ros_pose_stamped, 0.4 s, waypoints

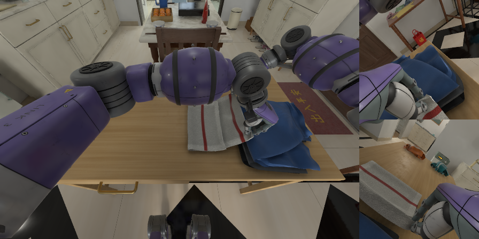R 586 -234 856, 0 10 -99, 3 99 10, 0, tips 18 42 123, 22 57 127, 3 52 124, -13 48 121. L 392 -229 856, 0 7 -100, 1 100 7, 0, tips 19 -43 122, 22 -59 126, 5 -56 126, -13 -50 122. Base. Head 0 54. Camera 182 0 1214, 58 0 -81, 0 -100 0
right_pose: {position: {x: 0.5859, y: -0.2344, z: 0.8558}, orientation: {x: -0.014, y: -0.999, z: -0.052, w: 0.002}}
right_gripper: {position: 0.0000}
right_thumb: {thumb_x: 0.0180, thumb_y: 0.0415, thumb_z: 0.1231}
right_index: {index_x: 0.0220, index_y: 0.0567, index_z: 0.1265}
right_middle: {middle_x: 0.0029, middle_y: 0.0523, middle_z: 0.1244}
right_ring: {ring_x: -0.0126, ring_y: 0.0476, ring_z: 0.1215}
left_pose: {position: {x: 0.3915, y: -0.2290, z: 0.8556}, orientation: {x: 0.006, y: 0.999, z: 0.035, w: 0.001}}
left_gripper: {position: 0.0000}
left_thumb: {thumb_x: 0.0191, thumb_y: -0.0434, thumb_z: 0.1221}
left_index: {index_x: 0.0216, index_y: -0.0586, index_z: 0.1261}
left_middle: {middle_x: 0.0052, middle_y: -0.0561, middle_z: 0.1258}
left_ring: {ring_x: -0.0128, ring_y: -0.0496, ring_z: 0.1219}
base: {forward: 0.0000, left: 0.0000, turn_left: 0.000}
head: {pan: 0.000, tilt: 0.951}

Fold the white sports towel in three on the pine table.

right_pose: {position: {x: 0.5861, y: -0.2346, z: 0.8550}, orientation: {x: -0.014, y: -0.999, z: -0.052, w: 0.002}}
right_thumb: {thumb_x: 0.0214, thumb_y: 0.0803, thumb_z: 0.0990}
right_index: {index_x: 0.0189, index_y: 0.0285, index_z: 0.1121}
right_middle: {middle_x: 0.0049, middle_y: 0.0415, middle_z: 0.1189}
right_ring: {ring_x: -0.0126, ring_y: 0.0485, ring_z: 0.1215}
left_pose: {position: {x: 0.3917, y: -0.2293, z: 0.8555}, orientation: {x: 0.005, y: 0.999, z: 0.036, w: 0.000}}
left_thumb: {thumb_x: 0.0211, thumb_y: -0.0781, thumb_z: 0.1010}
left_index: {index_x: 0.0193, index_y: -0.0312, index_z: 0.1127}
left_middle: {middle_x: 0.0053, middle_y: -0.0422, middle_z: 0.1190}
left_ring: {ring_x: -0.0128, ring_y: -0.0494, ring_z: 0.1218}
base: {forward: 0.0014, left: -0.0087, turn_left: 0.000}
head: {pan: -0.008, tilt: 0.951}
